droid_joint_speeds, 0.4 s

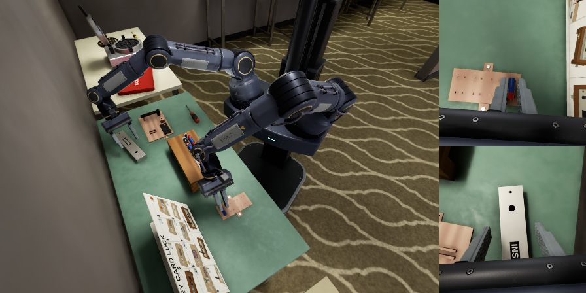R joints 26 62 -34 50 41 81 43, 533 -464 59, 8 51 -85, 99 -15 0, 66. L joints -21 68 9 82 -68 68 -40, 526 57 54, 22 49 -84, 92 -40 0, 13. Torso joints 434. Base. Camera 805 262 783, -51 -40 -76, -60 80 -1

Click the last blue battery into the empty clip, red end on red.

[0.00, 0.00, 0.00, 0.00, 0.00, 0.00, 0.00, 0.40, 0.05, 0.12, 0.02, -0.04, -0.09, -0.03, 0.06, 0.77, 0.002, 0.000, 0.000, 0.000]
